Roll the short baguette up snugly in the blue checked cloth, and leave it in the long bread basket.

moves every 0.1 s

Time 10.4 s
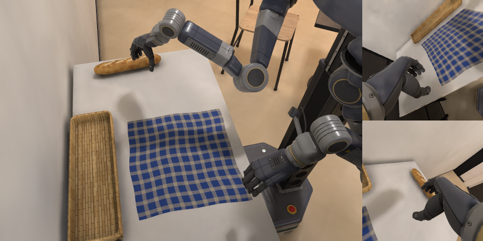C553 R461686462489599493430497571074t515503625i521591626m504592625r488592622l472593608e554671425 L552689344501600500598500519045t515483624i521423626m504423625r488422622l473420609e638686347

R472512542499517501500 L490520515
R472513541498517501500 L490520514500501501500
R472513541498517502500e468490515 L490520514
R472512541498517502500e468489518 L490520515
R473512539498517502500e468489521 L490519515
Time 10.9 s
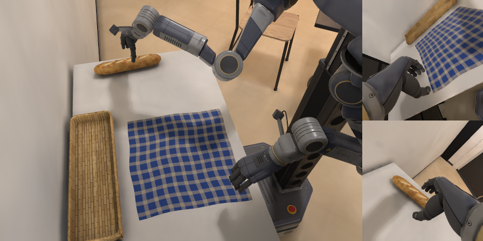C553 R445693485486599494457499590074t515503625i521591626m504592625r488592622l472593608e536666433 L546701352500600500598500518045t515483624i521423626m504423625r488422622l473420609e639688353

R475511537499516502500 L491518514500501500500
R480509529499512501500 L493514510
R487505520499508501500 L496509507
R495502511500504501500 L499505504
hold
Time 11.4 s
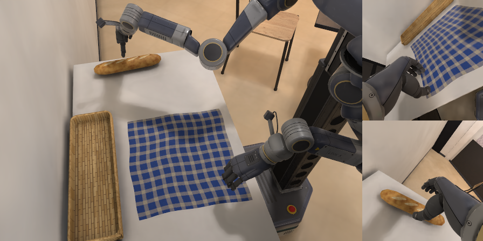C553 R437697496484599495473500596074t515503625i521591626m504592625r488592622l472593608e524662443 L542707356500600500598500517045t515483624i521423626m504423625r488422622l473420609e639688353

R501499500
L501499500
hold
hold
hold
hold
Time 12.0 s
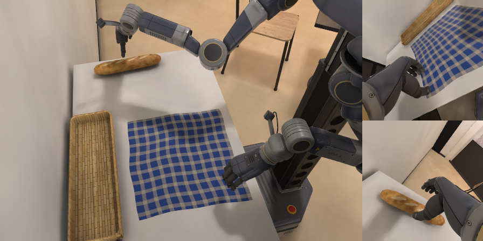C553 R437697496483598495472500596074t515503625i521591626m504592625r488592622l472593608e524662443 L542707356500600500598500517045t515483624i521423626m504423625r488422622l473420609e639688353

R502499501 L502499501
hold
hold
R502506500 L500507502
R502515500 L500514505
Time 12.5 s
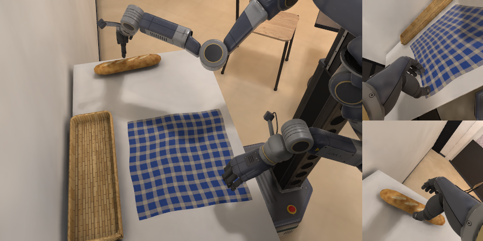C553 R437699496483598495472500596074t515503625i521591626m504592625r488592622l472593608e525663443 L542709357500600500598500517045t515483624i521423626m504423625r488422622l473420609e639688353

R502527500 L499521507
R502535500t500503500i500497500m500496500r500496500l500492502 L498526509
R502535501t500504500i500496500m500495500r500495500e506512505 L499523507
R502530501t500504500i500496500m500495500r500495500l500493501e504508504 L500517504
R501519500t500504500i500496500m500495500r500495500l500496500 L501512502
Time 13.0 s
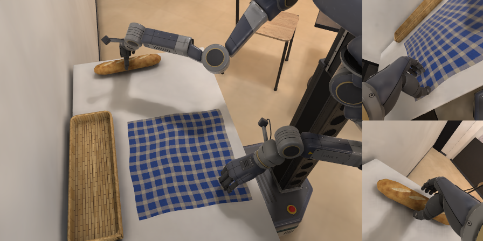C553 R438716496484599495472500596065t515506625i521587626m504586625r488587622l472585610e528669445 L541720360500600500598500517045t515483624i521423626m504423625r488422622l473420609e643685353

R501510500t500504500i500496500m500495500r500495500l500496500 L501509501
Rt500504500i500496500m500495500r500495500l500496500 L501506500
R501500500t500504500i500495500m500495500r500495500l500496500 L501503500
Rt500499500i500495500m500495500r500495500l500496500 L501502500500499500500
Ri500495500m500495500r500495500l500496500
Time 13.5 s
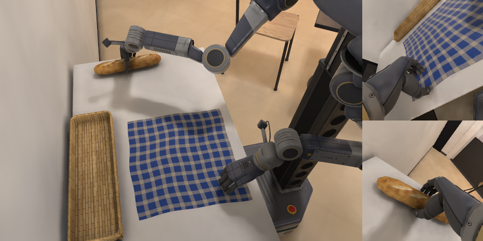C553 R438718496483598495472500596054t515510625i521580626m504579625r488579622l472578610e528670446 L541722360500600500598500518045t515484624i521423626m504423625r488422622l473420609e644685353

Rt500498500i500495500m500495500r500495500l500496500
Ri500495500m500495500r500495500l500496500
Ri500495500m500499500r500495500l500496500
Ri500494500m500501500r500495500l501496500
Ri500494500r500495500l501495500
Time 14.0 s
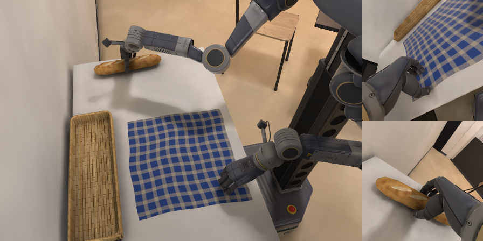C553 R438718496483598495472500596052t515507625i521572626m504576626r488572622l472572610e528670446 L541722360500600500598500518045t515484624i521423625m504423625r488422622l473420609e644685353

R501495500i500494500r500501500l500495500 Lt500499500
R501487500t500506500i500499500m500498500r500499500l500499500
R501475499500499500500t500513499i500498499m500496499r500498499 Lt501499500
R503465498t501517499i500494498m500494499l500499500
R508466490500496500500t501514498i500492498m500493499l500497500 Lm499499500
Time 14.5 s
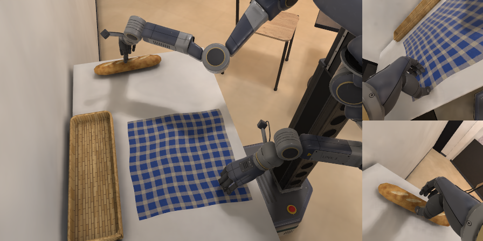C553 R438706495483598495471500596033t516521624i521566624m504571625r488570621l472569610e528667444 L541722360500600500598500518045t515484624i521423625m504423625r488422622l473420609e644685353

R514474479500492500500t500502501i500498501m500497501r500497500l500496500
R520486469500488500500t499502501i500499501m500496501r500496501l500494500e523505477
R525496462500485500500t499502501i500499501m500496500l500494500e532510477 Lm500499500
R527501458500484500500t499505500i500495500m500494500r500495500l500494500e537514480
R528502457500484500500t500506500m500495500r500494500l500494500
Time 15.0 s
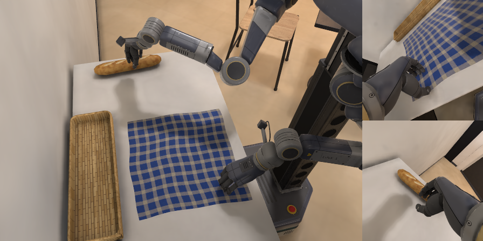C553 R451701475485598491447500585021t515526624i521561625m504564625r488564622l472560610e542671432 L541722360500600500598500518046t515483624i521423625m503423625r488422622l473420609e644685353

R528502457500483500500t500505500i500495500m500495500r500494500l500494500
R527502457500483499500t500505500i500495500m500495500r500495500l500494500 Lm501500500
R527502457500484499500t500505500i500495500m500495500r500494500 Li500500499
R527502457499484500500t500505500i500495500m500495500r500494500e535510496
R528502457499483500500t500505500i500495500m500495500r500494500e534509498 Lt500499500
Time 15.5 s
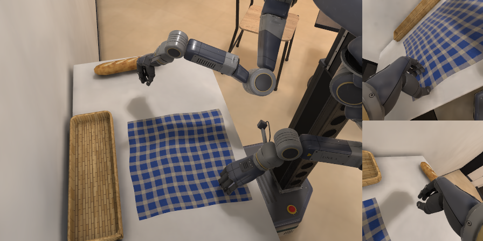C553 R466702450488598487423499564006t515534625i521554626m504556626r488555622l472553610e563679429 L541722360500600500598500518046t515483624i521423625m504423625r488422622l473420609e644685353

R528501457500483499500t500505500i500495500m500495500r500495500e531509502 L501501501m500501500
R527501457500483499500t500505500m500495500e529509505 Li500500501
R527502457500483500500t500505500e527508506 Lt500499500
R527502458500483500500t500506500e525507506 Lm499500501
R527502458499484499500t500506498i500497499m500498499e522505507
